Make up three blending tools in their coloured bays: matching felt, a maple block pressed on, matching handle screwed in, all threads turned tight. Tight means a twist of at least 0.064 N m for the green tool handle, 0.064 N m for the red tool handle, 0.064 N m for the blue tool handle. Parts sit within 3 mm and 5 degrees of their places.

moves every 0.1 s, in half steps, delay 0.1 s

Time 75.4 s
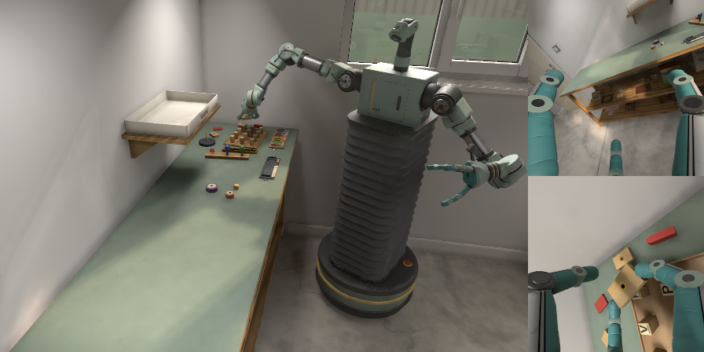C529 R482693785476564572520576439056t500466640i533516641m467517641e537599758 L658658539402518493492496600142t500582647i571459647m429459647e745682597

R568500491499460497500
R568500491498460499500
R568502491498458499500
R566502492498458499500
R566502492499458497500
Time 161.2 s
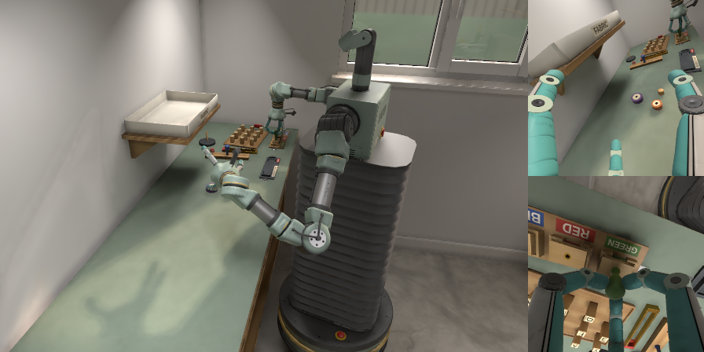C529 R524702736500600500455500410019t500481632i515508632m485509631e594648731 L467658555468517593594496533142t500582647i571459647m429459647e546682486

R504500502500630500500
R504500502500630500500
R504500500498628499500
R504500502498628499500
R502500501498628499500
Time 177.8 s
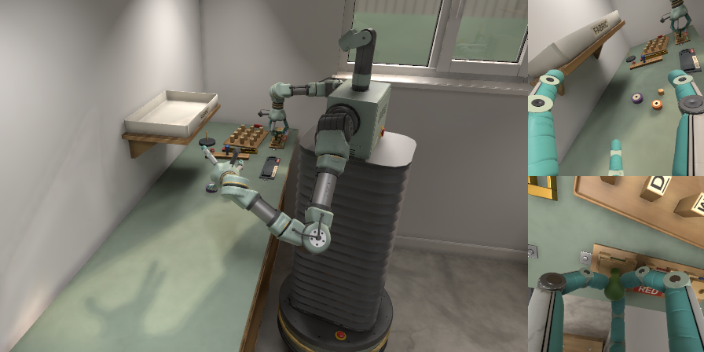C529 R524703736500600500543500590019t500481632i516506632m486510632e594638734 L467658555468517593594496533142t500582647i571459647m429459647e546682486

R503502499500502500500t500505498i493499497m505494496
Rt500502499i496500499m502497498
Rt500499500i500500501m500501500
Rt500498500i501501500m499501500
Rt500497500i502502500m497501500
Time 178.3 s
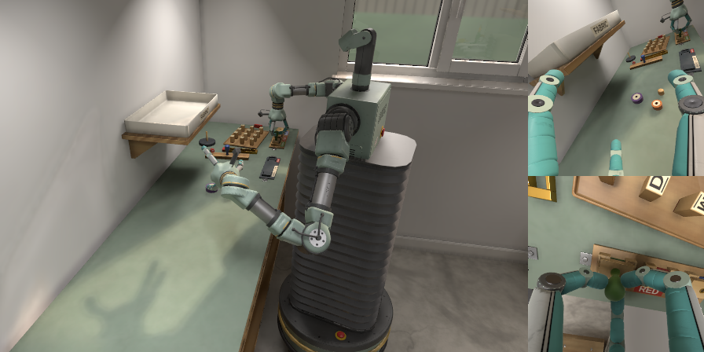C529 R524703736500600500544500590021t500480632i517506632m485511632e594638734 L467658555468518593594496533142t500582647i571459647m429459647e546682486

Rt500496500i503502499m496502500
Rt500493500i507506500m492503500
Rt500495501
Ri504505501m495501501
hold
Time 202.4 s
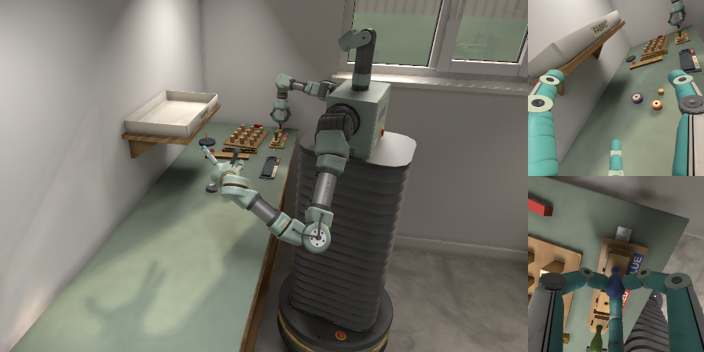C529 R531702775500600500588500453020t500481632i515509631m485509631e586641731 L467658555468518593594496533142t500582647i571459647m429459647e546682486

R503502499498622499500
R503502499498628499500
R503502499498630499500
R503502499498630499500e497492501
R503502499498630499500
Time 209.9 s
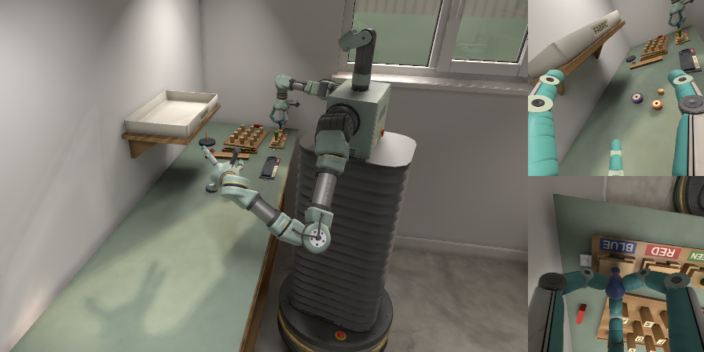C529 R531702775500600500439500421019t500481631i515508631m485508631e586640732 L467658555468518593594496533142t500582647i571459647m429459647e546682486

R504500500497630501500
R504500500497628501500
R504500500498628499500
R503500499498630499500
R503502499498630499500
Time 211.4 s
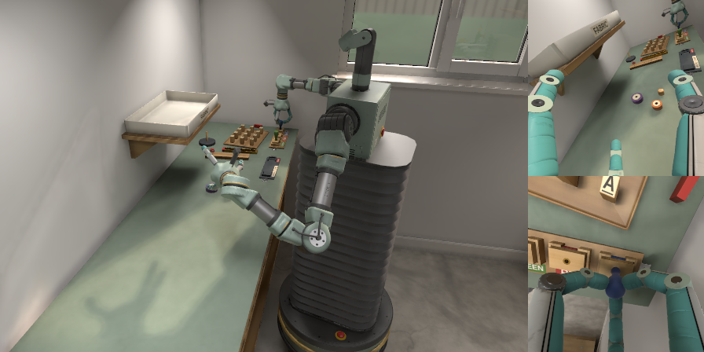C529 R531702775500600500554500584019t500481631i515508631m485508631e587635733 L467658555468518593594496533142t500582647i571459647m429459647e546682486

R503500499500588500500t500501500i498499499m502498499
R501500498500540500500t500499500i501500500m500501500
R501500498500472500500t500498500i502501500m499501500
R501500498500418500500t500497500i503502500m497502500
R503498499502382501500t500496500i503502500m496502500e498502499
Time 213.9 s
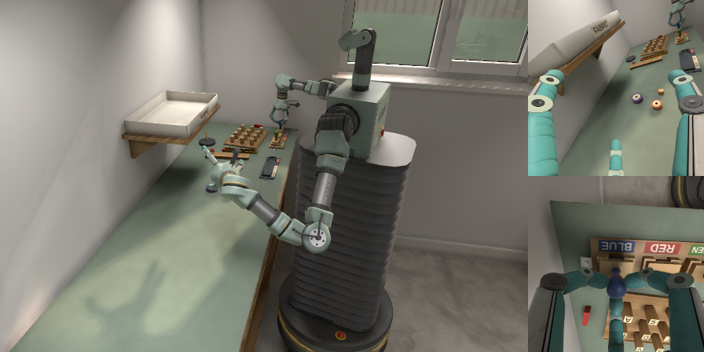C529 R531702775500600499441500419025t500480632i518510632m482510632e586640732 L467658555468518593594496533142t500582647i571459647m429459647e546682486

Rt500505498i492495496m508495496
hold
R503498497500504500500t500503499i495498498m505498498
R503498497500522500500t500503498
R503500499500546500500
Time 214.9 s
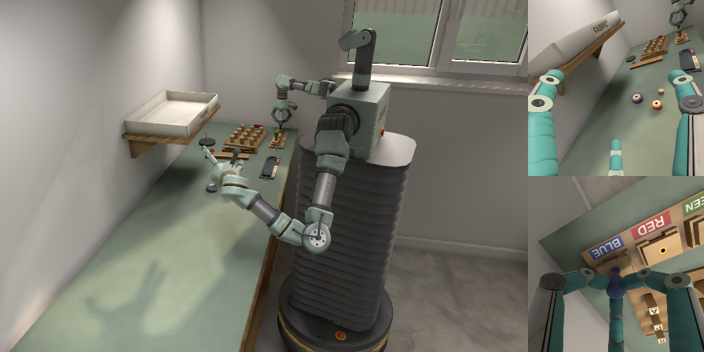C529 R531702775500600500405500467020t500482631i515509632m485509632e586639732 L467658555468518593594496533142t500582647i571459647m429459647e546682486

R503504499498622499500
R503504499498622499500m507496496
R505502498497620501500
R505502498499620502500
R503502497500620500500
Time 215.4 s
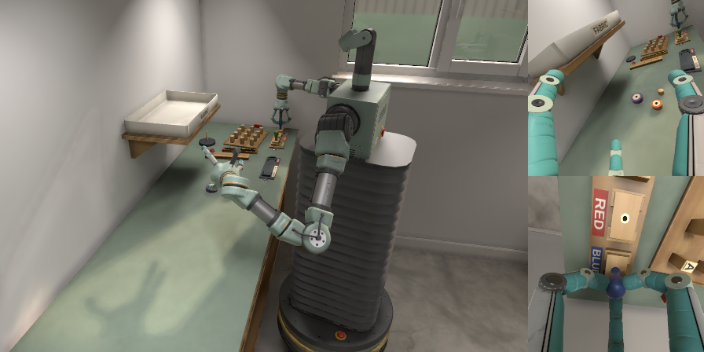C529 R531702775500600500419500558019t500482631i515508631m485509631e586638732 L467658555468517593594496533142t500582647i571459647m429459647e546682486

R503502499498622499500
R503502499498622499500
R503502497497622501500
R503502497497620501500
R503502499497608501500e496490500
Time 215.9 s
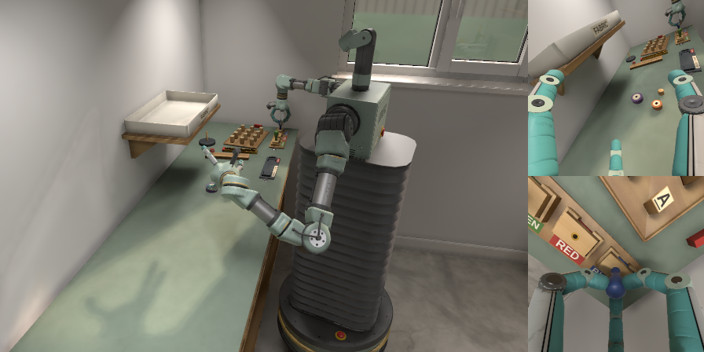C529 R531702775500600500501500600019t500482631i515508631m485509631e587637733 L467658555468517593594496533142t500582647i571459647m429459647e546682486

R503502499498596499500
R503502499500588500500
R501502498500584500500i492498496m505495497
R501502498500584500500
R501502498498580499500t500503499i493499497m504495498
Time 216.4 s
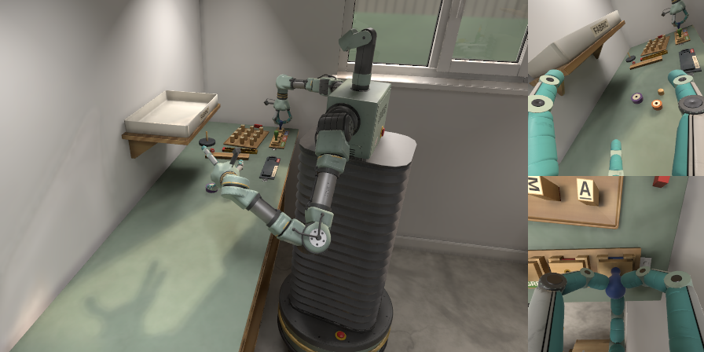C529 R531702775500600501570500572020t500482631i517506631m486511631e587635733 L467658555468518593594496533142t500582647i571459647m429459647e546682486

R503502499498558499500t500501499i497500499m501497499
R503502499499526502500t500499500i501500500m500499500
R502500496500480500500t500498500i502501500m498500500
R502498496502442501500t500497500i503502500m497501500
R502496496500416500500t500496500i504503500m496501500
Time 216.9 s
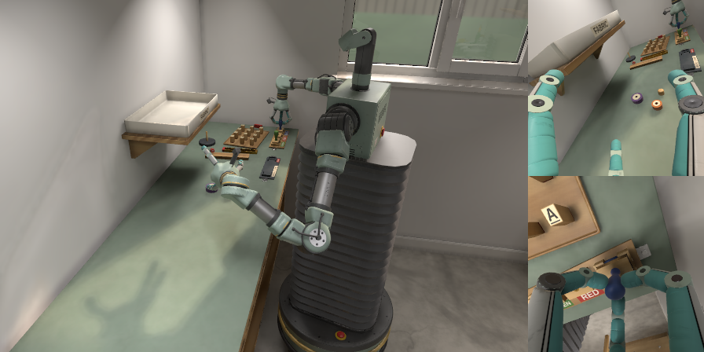C529 R531703775500600500590500544022t500480632i518506631m485512631e587635733 L467658555468518593594496533142t500582647i571459647m429459647e546682486

R503494499502408501500t500495500i505505500m494502500
R503494499500408500500t500497501i503505501m495501501
R503494499502412501500t500505501i497501501m501497501
R503496499500436500500t500507501i490496501m508494501
hold
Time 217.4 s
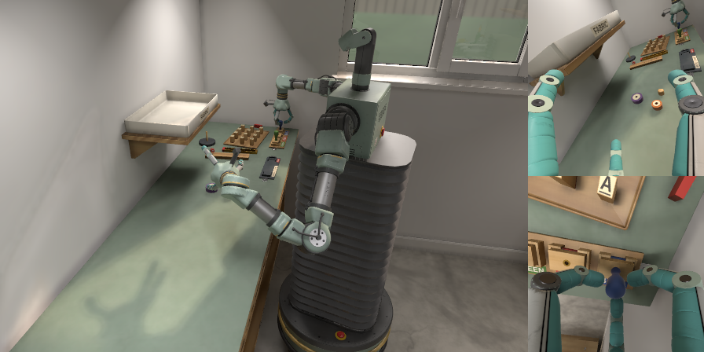C529 R531702775500600500541500591032t500476632i522511632m480513632e587636733 L467658555468518593594496533142t500582647i571459647m429459647e546682486

Rt500504500i496498500m504497500
Rt500500499i499500499m501499499
Rt500502497i496498496m504498496
Rt500504496i493496494m507496494
Ri495497496m505497496
Rt500503499
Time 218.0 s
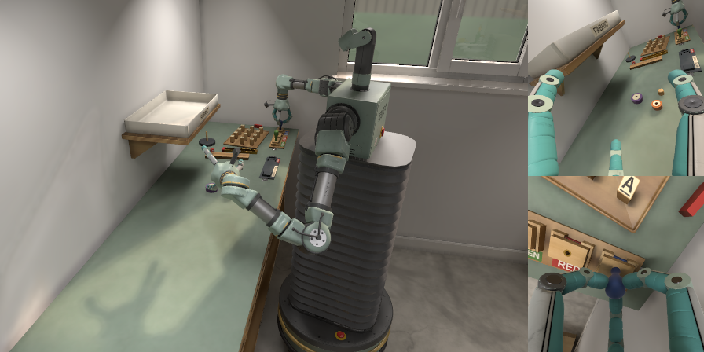C529 R531702775500600500528500596020t500481632i515508632m485508632e587636733 L467658555468518593594496533142t500582647i571459647m429459647e546682486

R502496496500506500500i495498498
R501496498500528500500
R503498499500550500500t500503498
R503500499500564500500
R503500499500568500500
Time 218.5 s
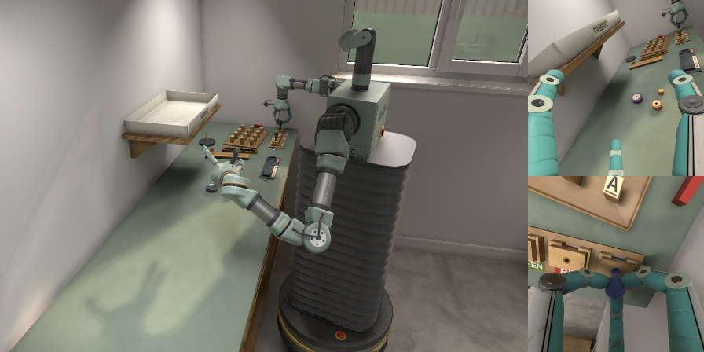C529 R531703775500600500547500588020t500481632i516507632m486510632e587636733 L467658555468518593594496533142t500582647i571459647m429459647e546682486

R501500498500570500500i494499497m504495497
R501500498500570500500m503494498
R502500496500570500500t500504498i494499497m503493497
R502500496500562500500t500505498i493498497m504492497
R501502498499540502500i492498496m505493496e496494500
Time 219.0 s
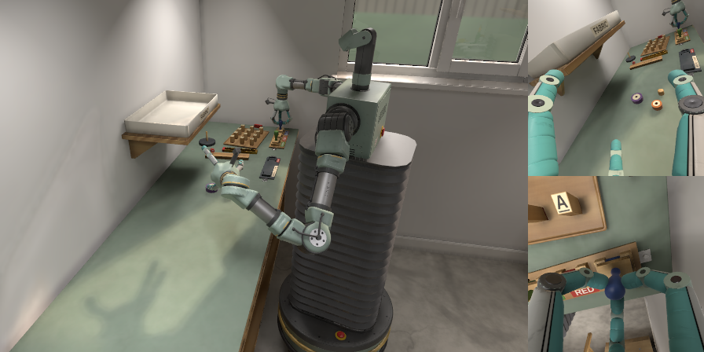C529 R531703775500600501586499551020t500481632i516507632m486510632e587635733 L467658555468518593594496533142t500582647i571459647m429459647e546682486

R501504498m505492496
hold
Ri491500497
R501502498500500500500
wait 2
Rt500503498i494500497m504495497
Rt500501500i498500500m501498500
Rt500499500i501500500m499500500
Rt500497500i502501500m498501500
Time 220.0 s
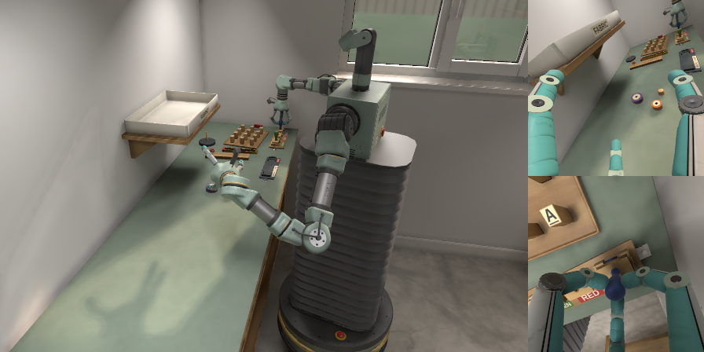C529 R531703775500600500592500540020t500481632i516506632m486511632e587634733 L467658555468518593594496533142t500582647i571459647m429459647e546682486

R503502499500500500500t500496500i503502500m497502500
Rt500494500i505504500m495503500
Rt500494500i506505500m492503500
R503496497i504505500m494502500
Rt500498501i502503501
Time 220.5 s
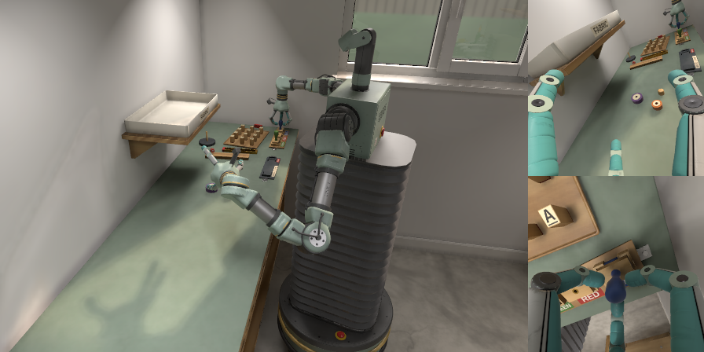C529 R531704775500600500592500540033t500474632i522510632m480514632e587635733 L467658555468518593594496533142t500582647i571459647m429459647e546682486

Ri501502501
R503492499m499499500
R501486498
R501472498
R502458496t500499500
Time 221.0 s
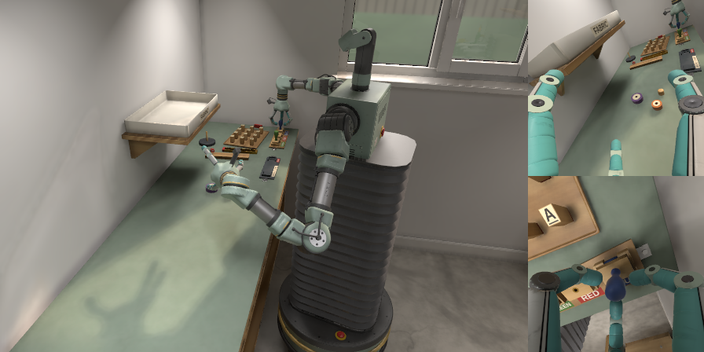C529 R531703775500600500592500540039t500472633i524513633m476514632e588634733 L467658555468518593594496533142t500582647i571459647m429459647e546682486

R504444495500494500500i501501500m499501500
R506438490500488500500
R509440484500478500500t500499500
R511446479500472500500
R512460475500464500500
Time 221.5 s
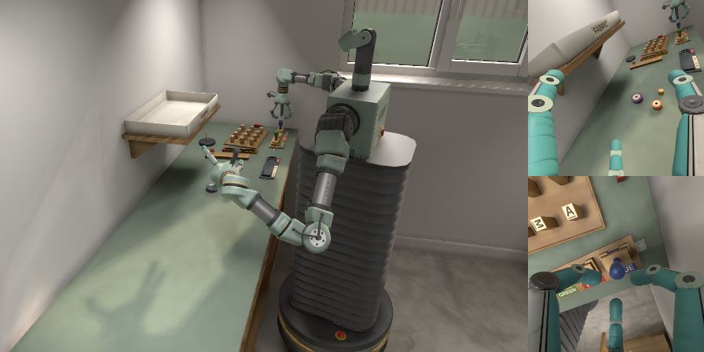C529 R532692774500600501589500546041t500471633i525514633m475514632e591629735 L467658555468518593594496533142t500582647i571459647m429459647e546682486

R513472473500460500500
R515486469500456500500
R515492469500456500500
R514496471500458500500
R514496476500464500500
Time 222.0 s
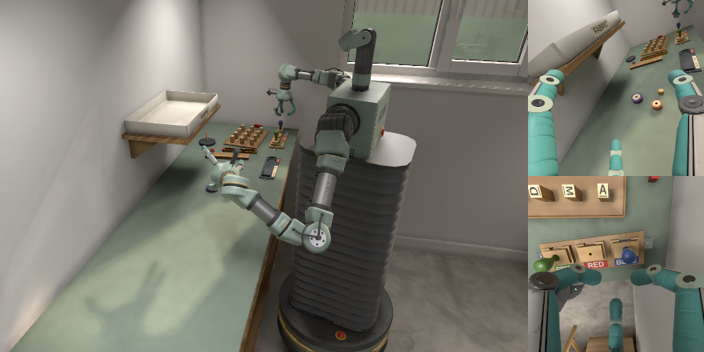C529 R534687768500600501570500572041t500471633i525514633m475514632e598628736 L467658555468518593594496533142t500582647i571459647m429459647e546682486

R510498480500470500500
R508498486500480500500
R506498491498488499500
hold
hold
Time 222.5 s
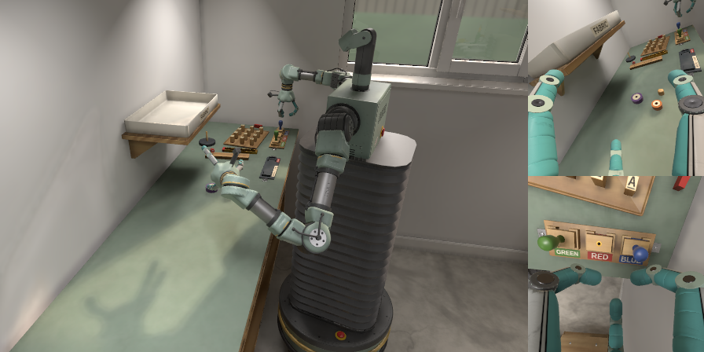C529 R536686764499600500553500585041t500471633i525514633m475514632e602628737 L467658555468518593594496533142t500582647i571459647m429459647e546682486

hold
B500500501
B499497507
B498493517
R503498499 B498489529
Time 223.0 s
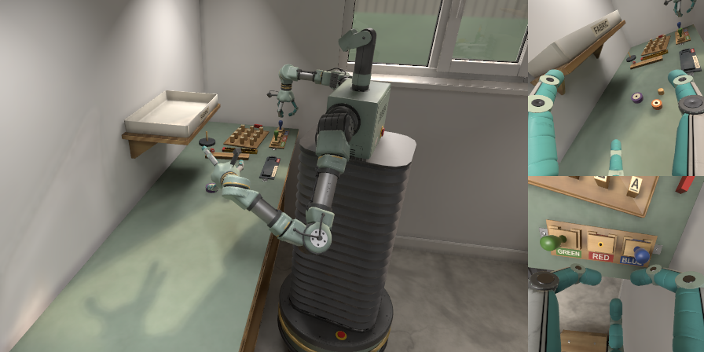C529 R534686763500600500551500586041t500471633i525514633m475514632e601628737 L468658553467517593594495535142t500582647i571459647m429459647e547682486

B497484540
B496480550
B495476560
B495474567
B495471573
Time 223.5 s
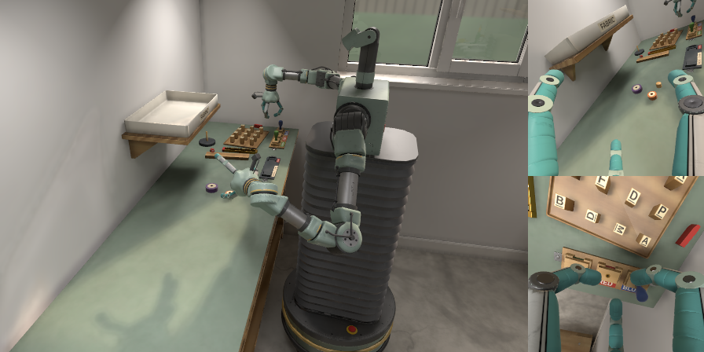C529 R512686758500600500536500593041t500471633i525514633m475514632e584628743 L483658540451517585586496550142t500582647i571459647m429459647e569682487

B495470578
B494468581
B494468581
B494468580
B495470578
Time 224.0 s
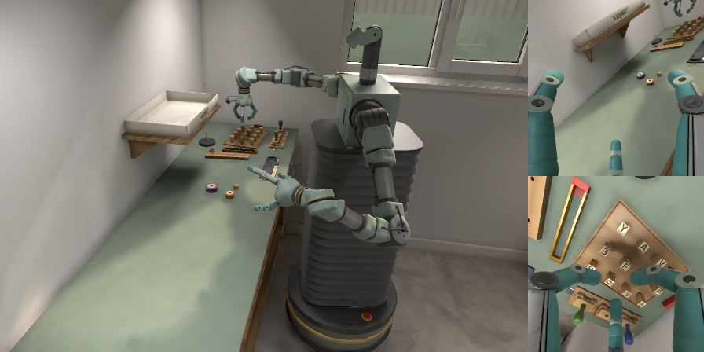C529 R477686741500600500508500600041t500471633i525514633m475514632e551628747 L511658524429517568569496573142t500582647i571459647m429459647e608682497

B495472573
B496474566
B496477559
B496480550
B496485539
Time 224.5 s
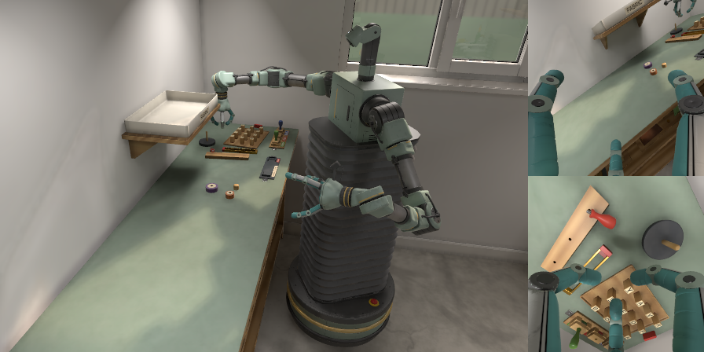C529 R451687719500600500483500599041t500471633i525514633m475514632e520628742 L537658517414518549549496587142t500582647i571459647m429459647e640682515

B497489528
B499494517
hold
hold
hold
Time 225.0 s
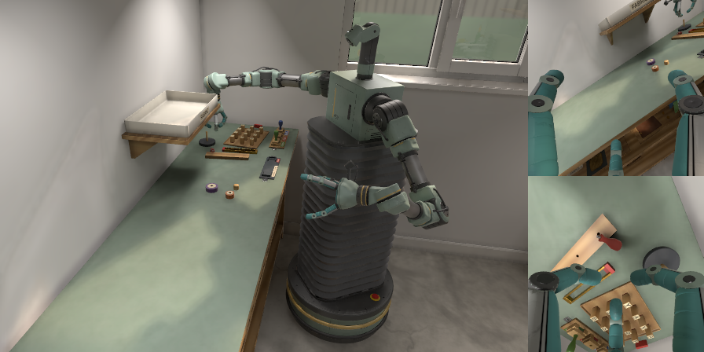C529 R445687712500600500476500597041t500471633i525514633m475514632e510628739 L546658516411518542542496591142t500582647i571459647m429459647e650682524

hold
hold
hold
hold
hold
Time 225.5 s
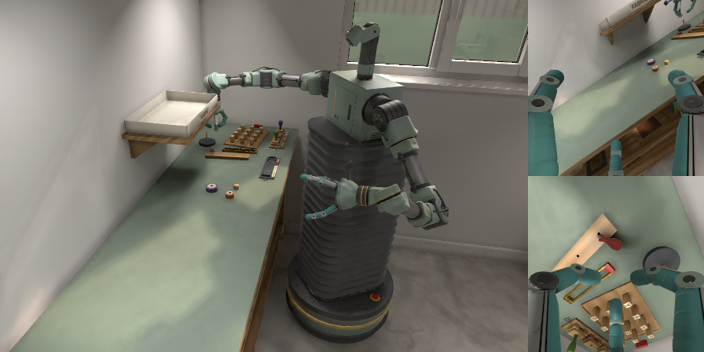C529 R445686712500600500476500597041t500471633i525514633m475514632e510628739 L546658516411518542542496591142t500582647i571459647m429459647e650682523

hold
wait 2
R502500501500496500500
R500504500500492500500
R498512499499482502500
R498518499497476501500
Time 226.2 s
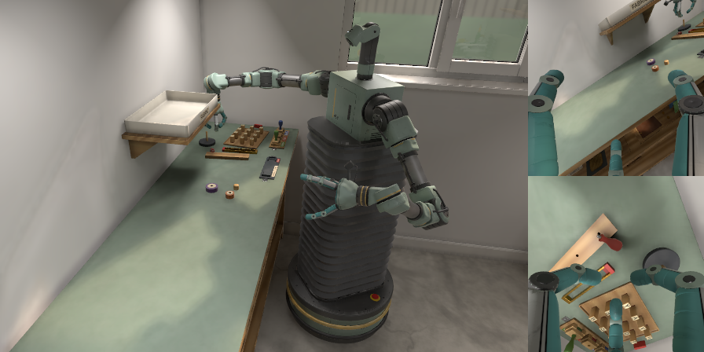C529 R445687711500600500473500596041t500471633i525514633m475514632e510628739 L546658516411518542542496591142t500582647i571459647m429459647e650682523

R497524501497468501500
R496528500497464501500
R494530500497460503500
R494530500497460503500
R494530500497460503500
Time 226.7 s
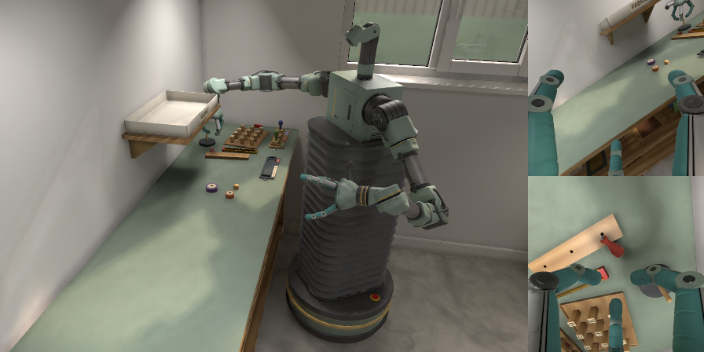C529 R444694711500600497448502586041t500471633i525514633m475514632e510632738 L546658516411518542542496591142t500582647i571459647m429459647e650682523

R494530498497460501500
R496530498497458501500
R496530500498458504500
R494530500498460504500
R494530500497460501500
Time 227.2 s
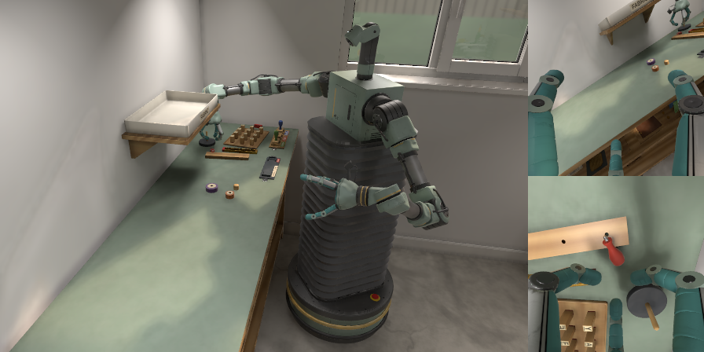C529 R442701711500600495423503564041t500471633i525514633m475514632e509636735 L546658516411518542542496591142t500582647i571459647m429459647e650682523

R494526500497464501500
R497522501497468501500
R498516499499476502500
R500510500499484502500
hold
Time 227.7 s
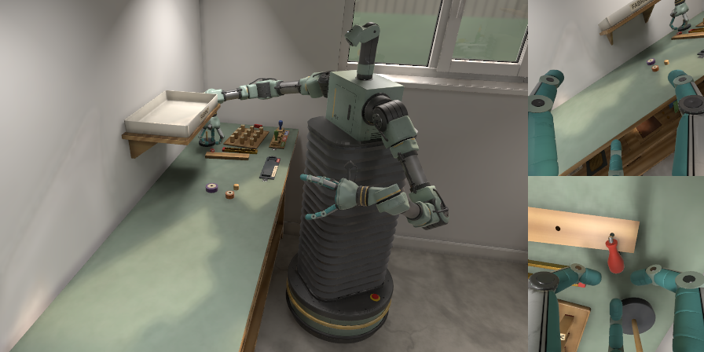C529 R441707711501600493410504543041t500471633i525514633m475514632e508640732 L546658516411518542542496591142t500582647i571459647m429459647e650682523

hold
hold
R503508499
R503520499
R501534498500498500500
R501538498
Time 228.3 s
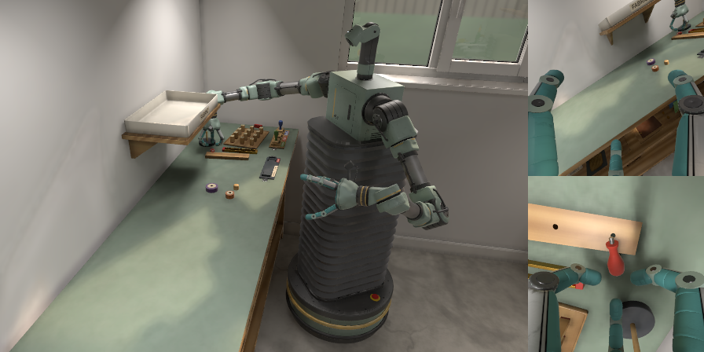C529 R441710711501600493409504541041t500471633i525514633m475514632e508641732 L546658516411518542542496591142t500582647i571459647m429459647e650682524

R501534498
R503526499t500505500i496498500m503498500
R503512497t500512500i490494500m510494500
R504504495t500509500i492496500m508496500
R502498494t500501499i497498498m503499499
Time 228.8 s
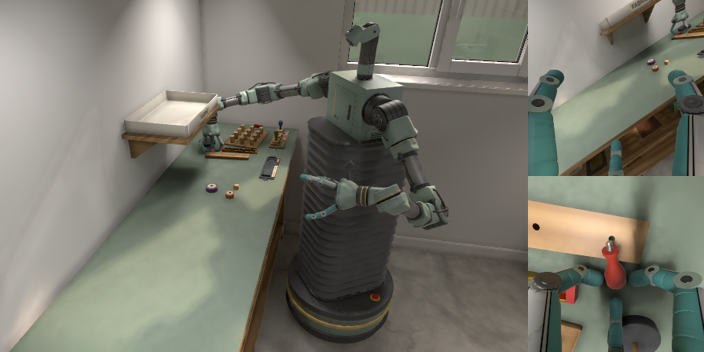C529 R440717710501600493409504540033t500476633i521512633m478513633e508645729 L546658516411518542542496591142t500582647i571459647m429459647e650682523

R502496494t500501497i496497496m502499497
Ri497497496
Rt500504498i497497498m503498498
hold
Ri498496499
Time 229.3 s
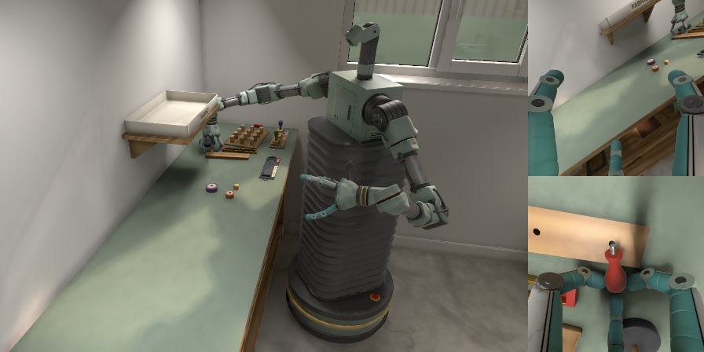C529 R441717709501600493409504540024t500479631i517511631m484510630e508645729 L546658516411518542542496591142t500582647i571459647m429459647e650682523

Ri497496499m501499500
Rt500503499m501499500
R504490502
R504480502t500504499i497495498m501499500
R502464501
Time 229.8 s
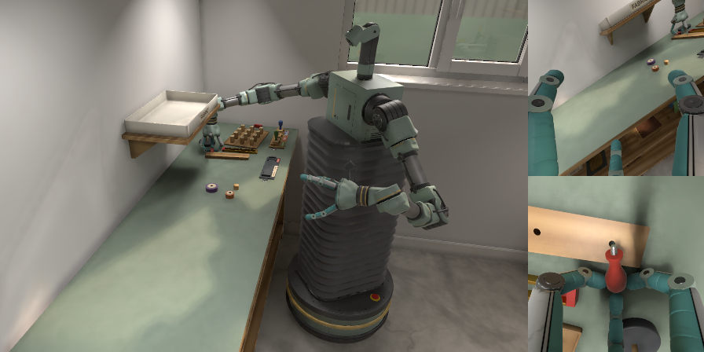C529 R441717709501600493409504540022t500479632i517511632m486508629e508645729 L546658516411518542542496591142t500582647i571459647m429459647e650682524

R503456499
R502458501
R504468502
R502480501
hold
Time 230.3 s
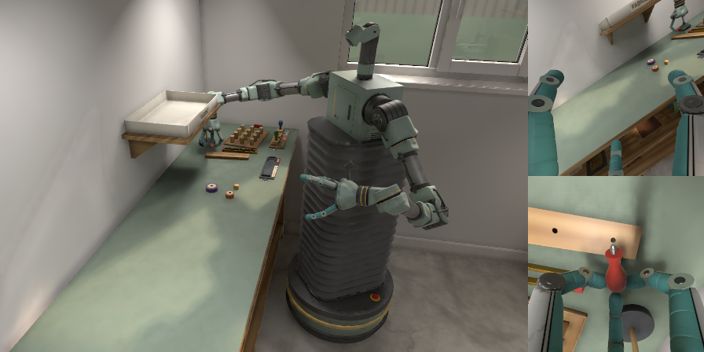C529 R441709709501600493409504541021t500480632i517511632m487507629e508641731 L546658516411518542542496591142t500582647i571459647m429459647e650682524

Rt500504498i496494497
R503498499
hold
R504498500
R515496500
R530494499
